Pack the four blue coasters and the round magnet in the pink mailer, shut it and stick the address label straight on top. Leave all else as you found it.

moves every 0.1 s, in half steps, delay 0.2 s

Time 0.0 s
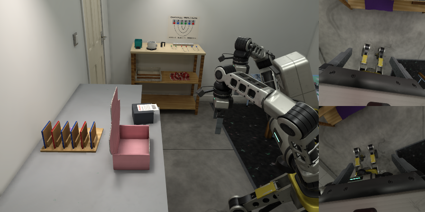C527 R599608518500600500516500599110e648582562 L566623457500600500516500599110e605581398

hold
R500496500 L500496500
R500488500e500488500 L500488500e500488500
R500478500e500476500 L500478500e500476500
R500468500e500466500 L500468500e500466500
R500458500e499460498 L500458500e500462500
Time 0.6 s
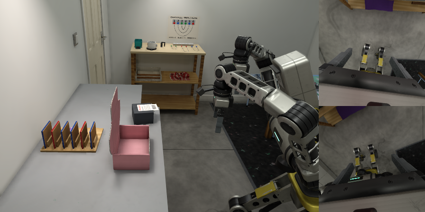C527 R599606518500600500516500599110e648581562 L566621457500600500516500599110e605580398

R500448500e498456497 L500448500e500458503
R500450500e499458498 L500450500e500458503
R500458500e500458500 L500458500e501458502
R500462500e500460500 L500462500e500458500
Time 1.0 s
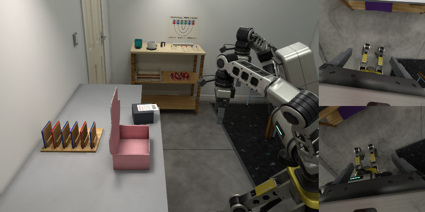C527 R599596518500600500516500599110e648573562 L566611457500600500516500599110e605572398

R500460500e500460500 L500460500e500460500
R500462500e501460502 L500462500e499460498
R500458500e500458500 L500458500e500458500
R500458500e500458500 L500458500e500458500
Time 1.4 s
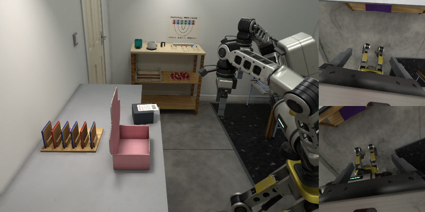C527 R599587518500600500516500599110e648564562 L566602457500600500516500599110e606563399

R500460500e500460500 L500460500e500460500
R500462500e500460500 L500460500e500460500
R500460500e500460500 L500460500e500460500
R500460500e500460500 L500462500e500460500
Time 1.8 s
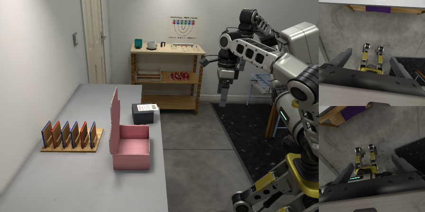C527 R599578518500600500516500599110e648554562 L566593457500600500516500599110e605554399

R500460500e500460500 L500462500e500460500
R500460500e500460500 L500458500e500460500
R500460500e500460500 L500460500e500460500
R500462500e501460502 L500462500e500460500
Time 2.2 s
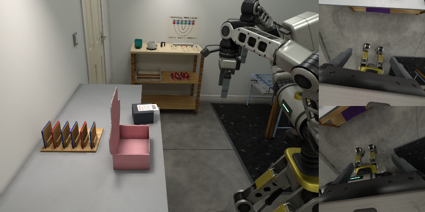C527 R599569518500600500516500599110e648546562 L566584457500600500516500599110e605545399

R500468500e501462504 L500468500e499460498
R500476500e502468506 L500476500e499466496
R500488500e502482503 L500488500e499482498
hold
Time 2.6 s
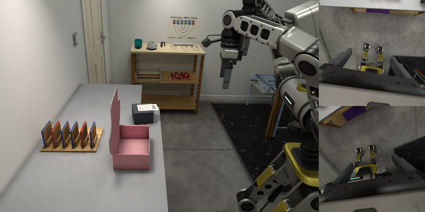C527 R599561518500600500516500599110e648537562 L566576457500600500516500599110e605536398

hold
hold
hold
B503500496
B510500487
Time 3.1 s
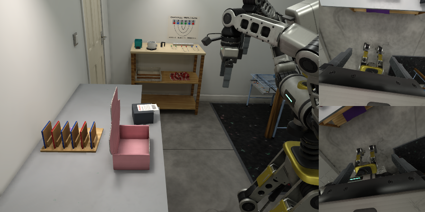C527 R599561518500600500516500599110e648535562 L566575457500600500516500599110e605534398

B520500474
B529499460
L495502504 B537498449
R500500503 B544497440
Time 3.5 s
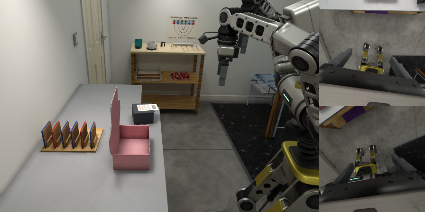C527 R598560521500600500520500598110e648534564 L562575461500600500520500598110e598534401

R501500504 B549497433
B552497429
B554497427
B554496427
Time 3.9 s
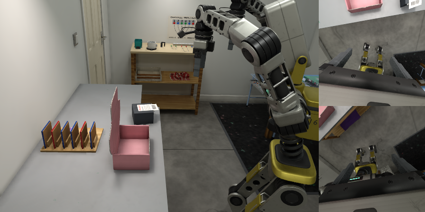C527 R591561537500600500537500593110e648535570 L544575485500600500537500593110e570534419

L501500502 B551496430
B547497436
B541498443
B534498453
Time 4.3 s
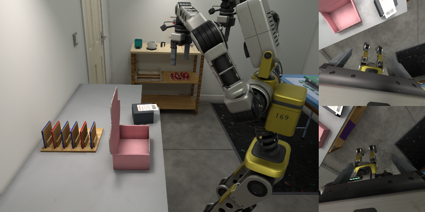C527 R585561559500600500557500582110e649535578 L529575518500600500557500582110e540534448

B525499465
B516500477
R499498496 L501498494 B508500490
B507500505
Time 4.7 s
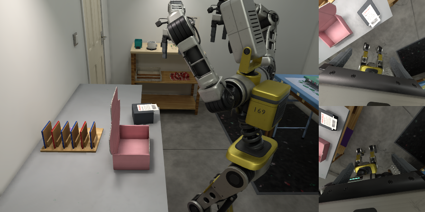C527 R585561574500600500568500573110e651535583 L523575542500600500568500573110e523534471

B517500521
B531501535
L492504503 B544502547
R492502503 B553503557
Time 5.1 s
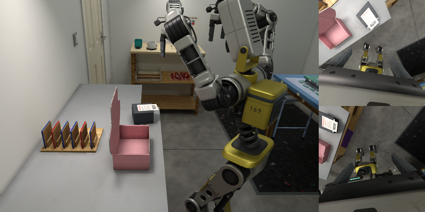C527 R582560576500600500567500574110e646534587 L520575543500600500568500574110e520534473

L496500498 B559503564
B561504567
B560504566
R499500498 B556503562
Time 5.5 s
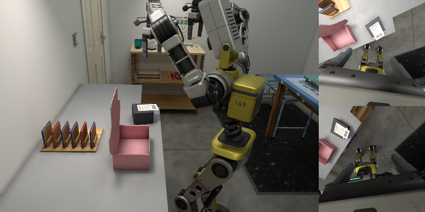C527 R550560584500600500554500584110e613534605 L495575542500600500554500584110e507534472

B548502554
B538502543
B527501530
L504498499 B513501515
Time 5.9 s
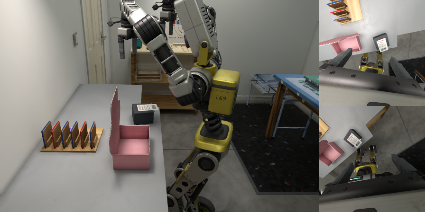C527 R514561587500600500537500593110e572534619 L468575535500600500537500593110e494534468

R506500501 L504498502 B503500506
B499500509
B499500519
B500500530
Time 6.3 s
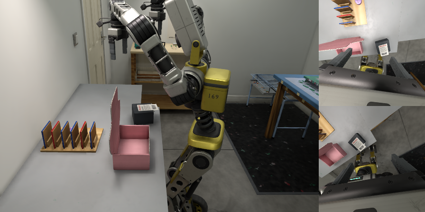C527 R503561586500600500532500595110e559534622 L460575531500600500532500595110e490534467

B501500539
B501500548
L502500499 B500500556
R499500498 L500500497 B500500562
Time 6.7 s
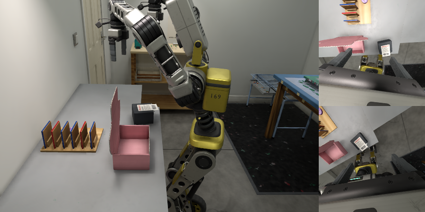C527 R498561581500600500524500597110e551535621 L460575522500600500523500597110e495534461

B500500567
B500500572
B500500576
B500500579
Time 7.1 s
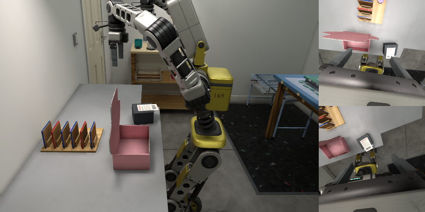C527 R489561568500600500505500600110e532534617 L462575503500600500505500600110e508534449

B500500579
B500500579
B500500577
B500500574
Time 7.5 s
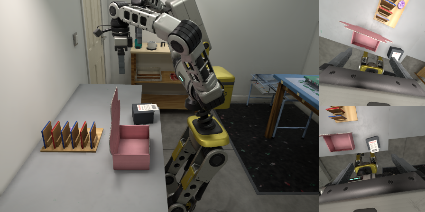C527 R480561549500600500481500598110e511534608 L470575480500600500481500598110e527534439

B500500570
B500500566
B500500559
B500500552
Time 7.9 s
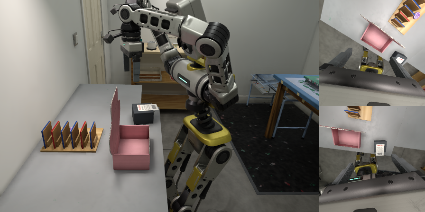C527 R476561530500600500459500591110e493534594 L482575461500600500459500591110e547534433

B500500544
B500500535
L498500501 B500500525
B500500516
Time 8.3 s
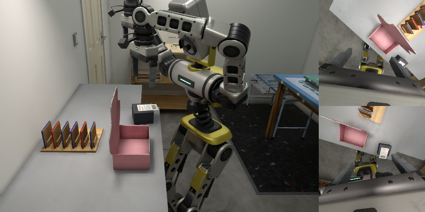C527 R476561516500600500445500583110e482534582 L493575448500600500445500583110e562534432

R500500503
L498500501
hold
hold
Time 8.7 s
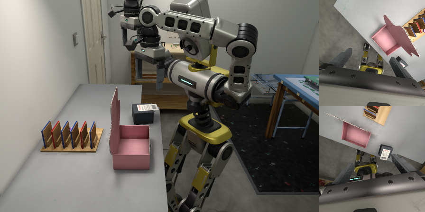C527 R477561511500600500440500580110e479535578 L497575445500600500440500580110e567534432

hold
R491516495500514500495e489508499 L519508492500506500492
R479536489500532500485e478514497 L545516483500512500474
R465556482500548500500e475516497 L572524469500520500500
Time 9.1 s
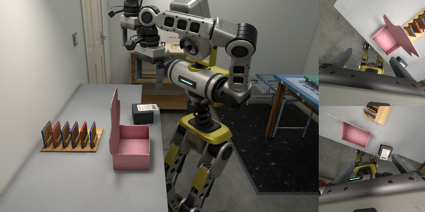C527 R477561512500600500440500580110e479535578 L497575445500600500440500580110e566534432

R456568476500562500490e469522493 L594534462500526500460e584542432
R452576474500568500500 L606538457500530500460e594558429
R451578473500568500490e473518488 L609540455502530499471e597564439
R450578475500570500500e465526484 L608538459500530497500e591576444
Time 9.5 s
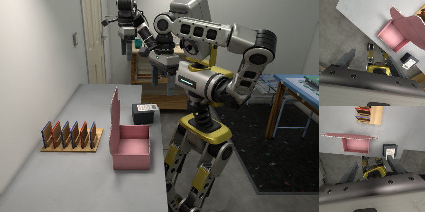C527 R470572508500600500472500596085e473538577 L512580439499600500453500588077e581539422

R450578475500570500490e464528483 L599534461499528498492
R449578474498570501500e472522481 L577528468499522498500
R450576475498570501489e470526478 L552518479500514497500
R450576475500570500500e472526474 L525508490500506497500
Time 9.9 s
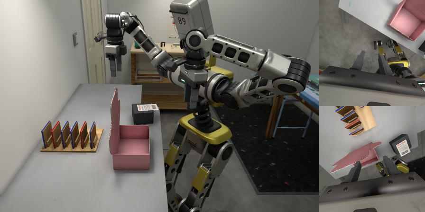C527 R459589502501600500524499597065e466543573 L535589430499600500473500596040e601555410

R447578475500570500490e472530471 L508502497
R449578474500570503500e466540473
R452578474500570503490e468540472 L500500500500500500500
R452578474498570501500e471542469 L498500501
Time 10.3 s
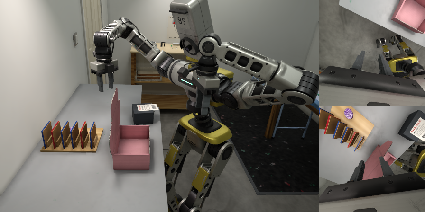C527 R447607497501600500571499571044e460549567 L542591427500600500480500598040e607561409

R452578474500568500493e473544468
R457582478500560500500e472550471
R465584482498548501500e476546476
R480574490498526501500
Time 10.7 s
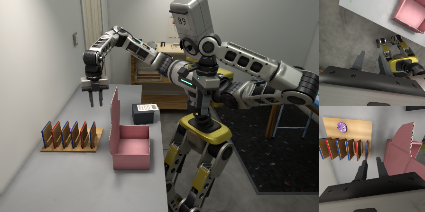C527 R437624491500600501597499525027e453559560 L542591427500600500480500598040e607560409

R493556498
R500530500
R503508500500500500500
hold
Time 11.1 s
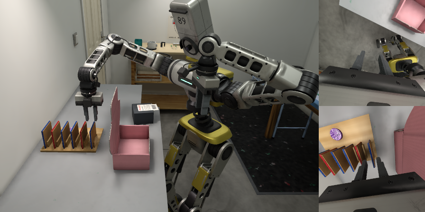C527 R432640488500600500600500503027e449567556 L542591427500600500480500598040e607560409

R500498500
R500502500
R500514500
R500530500
